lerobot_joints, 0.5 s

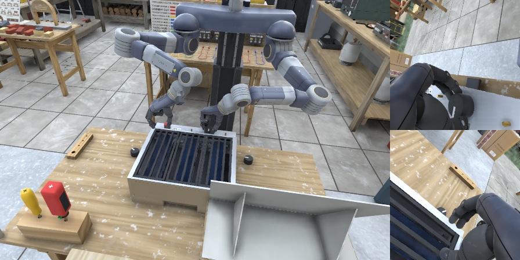R joints 36 99 -100 100 77 -110 145, 455 -240 180, 0 0 -100, 10 -99 0, 40, tips 15 19 125, 24 74 125, 6 74 125, -10 40 66, -21 39 59. L joints 24 71 -87 96 100 -67 -74, 368 -50 122, 20 -18 -96, 70 72 1, 31, tips 14 -23 124, 24 -69 125, 6 -69 125, -10 -43 56, -22 -42 51. Torso joints 576. Base. Camera 1216 -5 761, -79 -10 -61, -15 99 4
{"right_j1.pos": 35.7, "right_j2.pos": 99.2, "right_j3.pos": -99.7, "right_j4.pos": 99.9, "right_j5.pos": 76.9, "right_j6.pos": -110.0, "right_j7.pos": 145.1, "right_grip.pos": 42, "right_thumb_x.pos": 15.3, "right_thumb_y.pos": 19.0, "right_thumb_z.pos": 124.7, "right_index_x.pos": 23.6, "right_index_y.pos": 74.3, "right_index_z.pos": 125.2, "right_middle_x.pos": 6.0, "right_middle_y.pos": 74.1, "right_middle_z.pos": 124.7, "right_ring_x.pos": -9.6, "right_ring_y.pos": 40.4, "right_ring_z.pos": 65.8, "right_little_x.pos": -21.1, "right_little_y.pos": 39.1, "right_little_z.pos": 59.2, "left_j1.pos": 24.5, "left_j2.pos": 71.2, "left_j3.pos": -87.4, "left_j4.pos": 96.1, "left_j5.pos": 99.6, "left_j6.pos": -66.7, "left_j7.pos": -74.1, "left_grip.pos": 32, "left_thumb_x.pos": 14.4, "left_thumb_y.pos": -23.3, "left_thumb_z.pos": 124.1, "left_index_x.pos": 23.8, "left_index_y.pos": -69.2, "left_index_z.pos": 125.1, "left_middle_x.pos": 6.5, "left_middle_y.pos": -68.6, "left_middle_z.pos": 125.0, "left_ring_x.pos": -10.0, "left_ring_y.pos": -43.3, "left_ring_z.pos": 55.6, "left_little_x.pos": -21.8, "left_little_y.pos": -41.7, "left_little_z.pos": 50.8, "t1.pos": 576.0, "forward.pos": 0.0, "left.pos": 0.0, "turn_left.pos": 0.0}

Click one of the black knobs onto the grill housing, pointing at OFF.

{"right_j1.pos": 35.6, "right_j2.pos": 99.2, "right_j3.pos": -99.7, "right_j4.pos": 99.6, "right_j5.pos": 76.9, "right_j6.pos": -109.9, "right_j7.pos": 144.9, "right_grip.pos": 42, "right_thumb_x.pos": 15.5, "right_thumb_y.pos": 18.6, "right_thumb_z.pos": 124.2, "right_index_x.pos": 23.7, "right_index_y.pos": 74.7, "right_index_z.pos": 125.2, "right_middle_x.pos": 6.0, "right_middle_y.pos": 74.1, "right_middle_z.pos": 124.7, "right_ring_x.pos": -9.7, "right_ring_y.pos": 40.4, "right_ring_z.pos": 65.5, "right_little_x.pos": -20.8, "right_little_y.pos": 39.0, "right_little_z.pos": 59.2, "left_j1.pos": 24.4, "left_j2.pos": 70.7, "left_j3.pos": -88.1, "left_j4.pos": 95.5, "left_j5.pos": 99.2, "left_j6.pos": -66.4, "left_j7.pos": -74.5, "left_grip.pos": 16, "left_thumb_x.pos": 19.0, "left_thumb_y.pos": -60.3, "left_thumb_z.pos": 109.2, "left_index_x.pos": 21.9, "left_index_y.pos": -50.5, "left_index_z.pos": 119.2, "left_middle_x.pos": 5.1, "left_middle_y.pos": -51.0, "left_middle_z.pos": 117.9, "left_ring_x.pos": -10.1, "left_ring_y.pos": -43.6, "left_ring_z.pos": 55.4, "left_little_x.pos": -21.4, "left_little_y.pos": -41.7, "left_little_z.pos": 50.9, "t1.pos": 575.4, "forward.pos": -0.2, "left.pos": -0.2, "turn_left.pos": 0.0}
